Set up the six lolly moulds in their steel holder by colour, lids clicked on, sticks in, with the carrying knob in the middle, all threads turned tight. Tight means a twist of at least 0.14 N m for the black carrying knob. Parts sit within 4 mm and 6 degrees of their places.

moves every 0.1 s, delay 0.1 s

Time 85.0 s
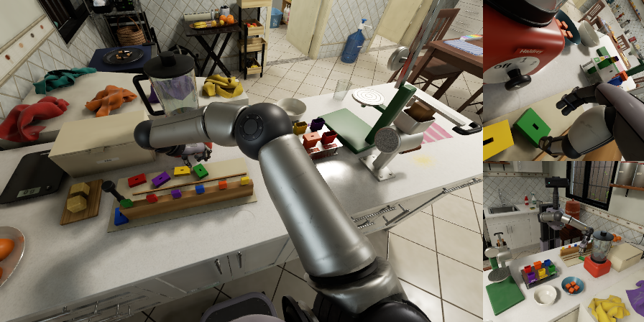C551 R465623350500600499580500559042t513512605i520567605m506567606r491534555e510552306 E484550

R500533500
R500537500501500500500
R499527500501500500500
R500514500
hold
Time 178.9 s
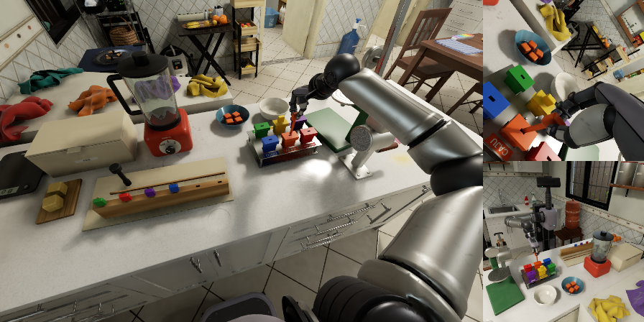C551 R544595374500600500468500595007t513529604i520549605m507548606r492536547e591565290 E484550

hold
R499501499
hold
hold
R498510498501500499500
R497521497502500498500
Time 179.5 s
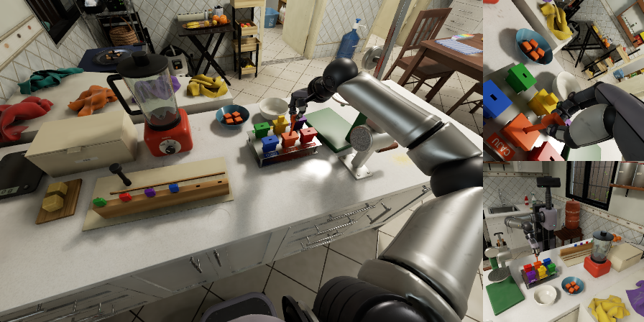C551 R544597374500600500468500595007t513529604i520549605m507548606r492536547e591565290 E484550

R498531497502500498500
R498532498
R499527499
R499519499
R499510499
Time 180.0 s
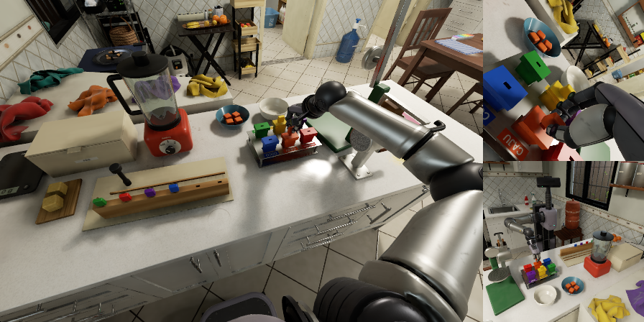C551 R544610374502600502467499595007t513529604i520549605m507548606r492536547e592568289 E484550

hold
hold
hold
R499498499t500509497i500496499m499494497
R499496499t501500500i500499500m500499500
R499494499t500499500i500502500m500502500
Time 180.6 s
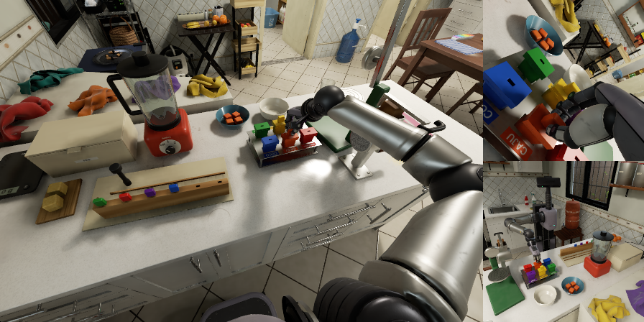C551 R544611374502600502468499595007t513528605i520549605m507548606r492536547e592568289 E484550

R499489499t500498500i500503500m500503500
R497472498t500497500i500504500m500504500
R493455496t500493499i500508500m500510499r500499502e497491502
R479454488t500493500i500508500m499510499r500498505e496491503
R465466479500501500500m499507499r500498506e494493506
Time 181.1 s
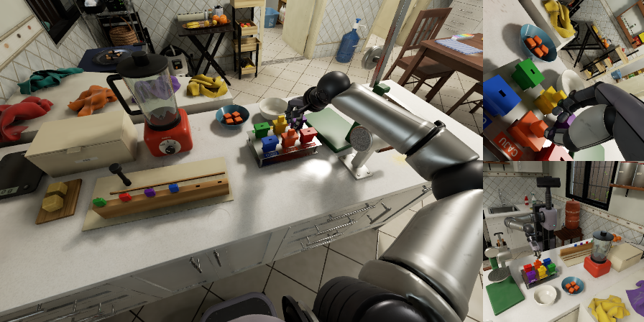C551 R543600373502600502468499595019t513523604i520555605m507555606r492536548e592566289 E484550

R452485472r500498505e492493508
R446498469500502500500m499500500r500499504
R443506468500502500500
R443508467
R442508467499502501500
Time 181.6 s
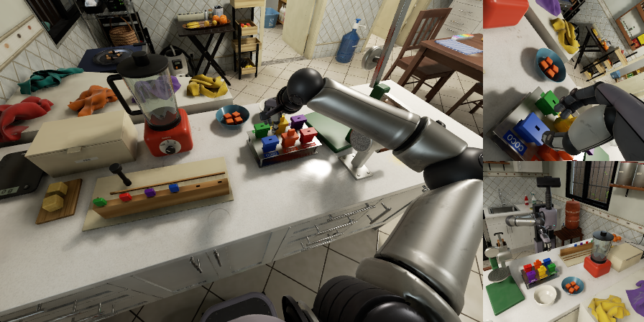C551 R521596361502600502470499595028t513519605i520559605m505560605r492534555e588563293 E484550

R443508467499502501500e475491520
R442508467e470491522
R443508467500502500500e466492523
R443508467e461490523
R443507467500502501500e456491522
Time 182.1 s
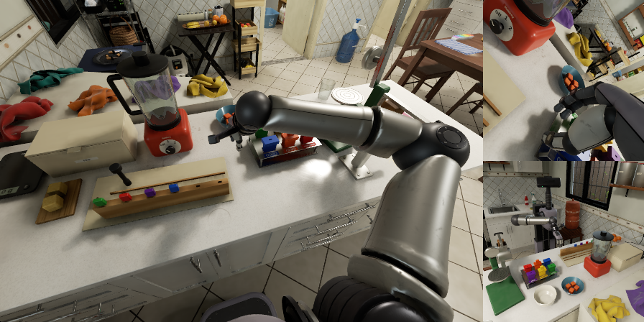C551 R495600346502600501473499596028t513519605i520560605m505560605r492534555e576558302 E484550

R442507467499502501500
R443508467
R443508467500502501500e444494515
R443508467500502501500
R443507467
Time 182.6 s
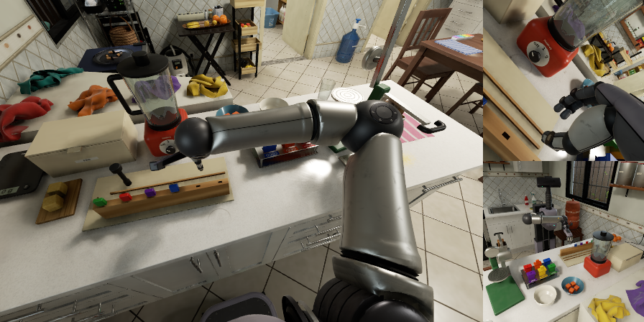C551 R470603332501600501476499597028t513519605i520560605m505560605r492534555e554554311 E484550

R446507469500502500500e441499503
R463505478500501500500e459500500
R482503488
hold
hold
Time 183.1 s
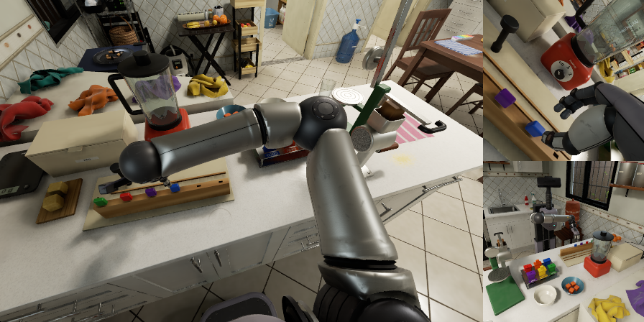C551 R453606322501600500478500597028t513519605i520560605m505560605r492534555e533553312 E484550

hold
hold
hold
R499516500
R499532500499500501500
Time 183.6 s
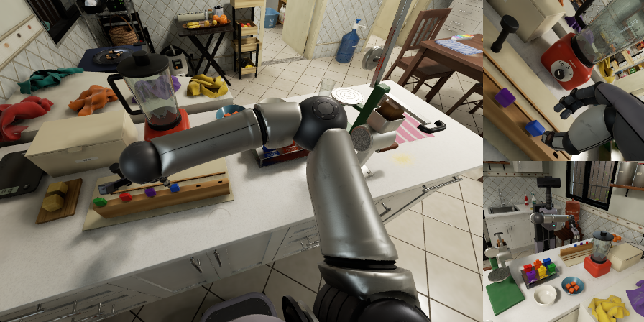C551 R453606322500600501477500597028t513519605i520560605m505560605r492534555e533553312 E484550

R499536500e497518505
R499526500e498515504
R500513499
R500505499
hold
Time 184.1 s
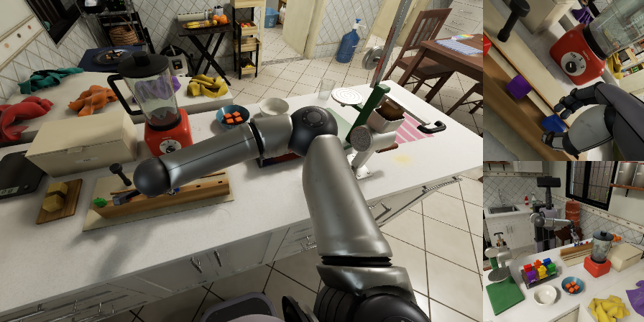C551 R453618322499600499477500597028t513519605i520560605m505560605r492534555e532559314 E484550

R500500499
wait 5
R500500499
hold
hold
Rt500506500i500495500m500495500
hold
Rt500506500i500495500
Rt500505500i500495500m500495500
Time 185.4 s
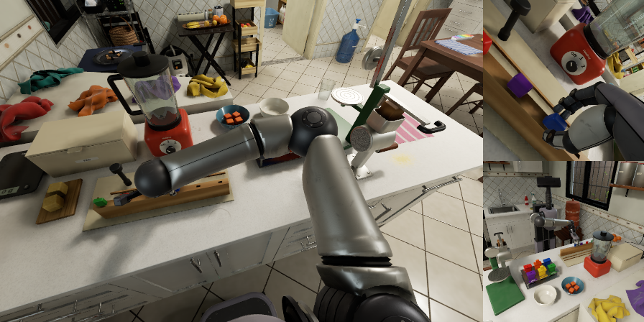C551 R453618322499600499477500597021t513523605i520556605m505556605r492534555e532559314 E484550

Rt500505500i500495500m500495500
Rt500505500i500495500
Rt500505500i500494500m500495500
Rt500501500i500494500m500495500
Rt500505498i499497499m500498499
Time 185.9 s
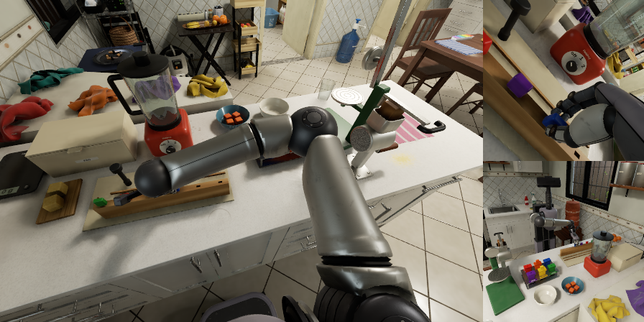C551 R453618322499600499477500597010t513528605i520550606m505551605r492534555e532559314 E484550

Rt501513495i499496497m500496497r500500498
Rt502521492i498493496m500494496
Rt502520492m499493496r500500497
R500487499t502518493i498491497m499492496
R500465499r500500498
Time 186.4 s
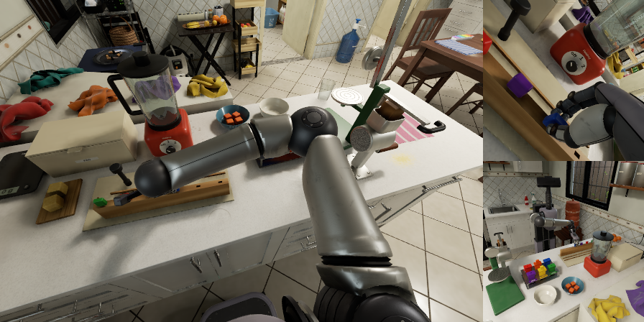C551 R453618322499600499477500597007t513530604i520549605m505550605r492534553e532559314 E484550

R500445500r500500498e506475493
R500435499r500500498e507474492
R503434501e508475491
R509435505r500500498e512476491
R521447513500499499500e523482493
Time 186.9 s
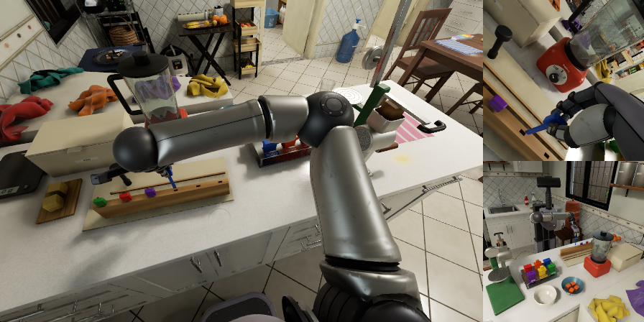C551 R453596322499600500478500597007t513530604i520550605m505550605r492534550e534549311 E484550

R536465522e537493496
R548483530500498500500r500501499e548504497
R553493534500498500500e553511496
R555497534500498500500e553514493
R554498534501498500500e550515491
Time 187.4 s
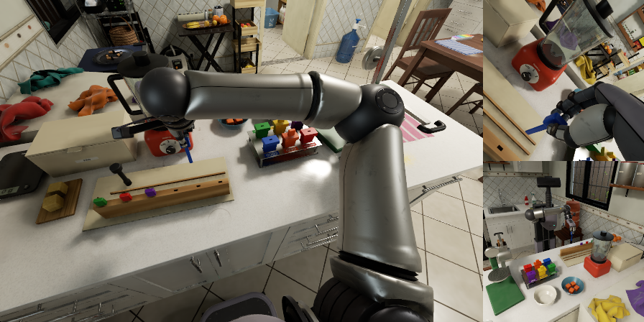C551 R469581333499600499475500597007t513530604i520550605m505550605r492534548e551547309 E484550

R554499534501498499500r500501499e546514488
R554498534500498499500e542516487
R554498534
R554498535500498500500
R554498535
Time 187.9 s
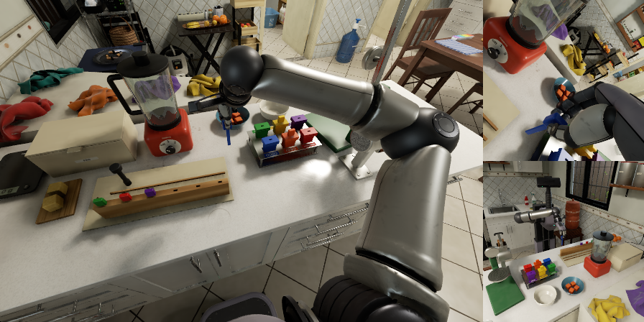C551 R497581350500600499472501596007t513530604i520550605m505550605r492536547e574555302 E484550

R555498534501498500500
R555497534
R554498534500498500500e517513490
R543498528
R525499516500499499500
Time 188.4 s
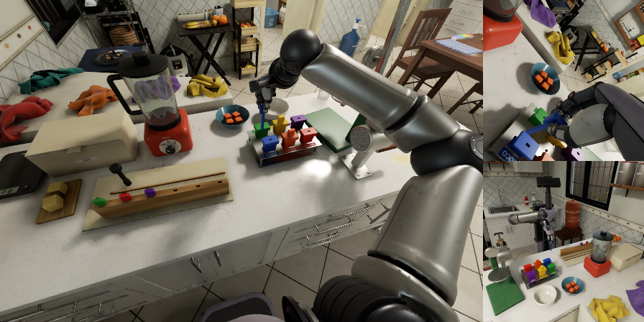C551 R519580365499600500470500595007t513530604i520550605m505550605r492536547e582559297 E484550

hold
hold
hold
hold
hold
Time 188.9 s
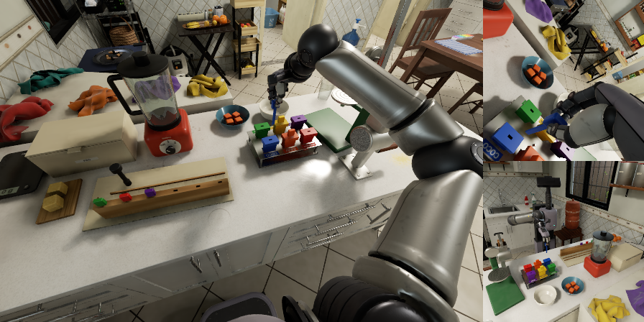C551 R526580369500600500469500595007t513530604i520550605m505550605r492536547e584560296 E484550

hold
hold
R498499499
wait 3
R499512498
R499524498500499500500
R499533498
R499532498
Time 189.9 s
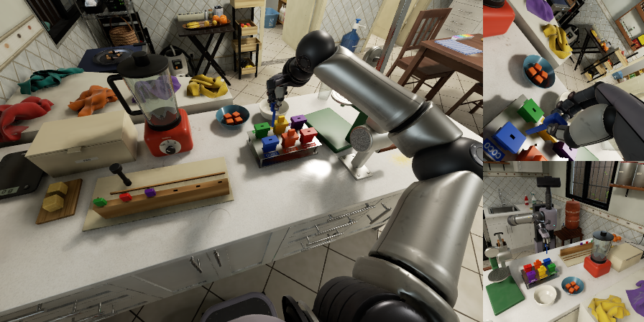C551 R525584369500600500469500595007t513530604i520550605m505550605r492536547e584561296 E484550

R499527498
R498520498
R499514499
R499510499
hold
